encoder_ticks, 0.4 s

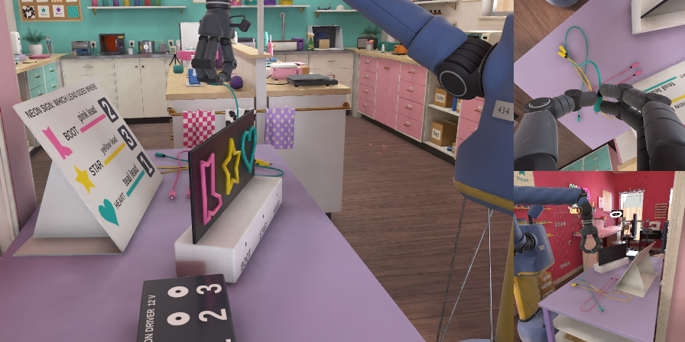R joints 147 48 -135 99 -81 33 96, 735 -438 240, 8 4 -100, 82 57 9, 2, tips 0 -14 159, 15 10 160, -15 11 160. Torso joints 503. Base. Camera 1203 697 391, -43 -85 -30, -89 46 -1
3723,2591,511,3178,1121,2426,3143,2,0,-14,159,15,10,160,-15,11,160,503,0,0,2048

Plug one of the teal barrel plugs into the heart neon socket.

3753,2566,543,3300,1159,2458,3268,0,0,-1,151,15,0,154,-15,-1,154,505,0,0,2048
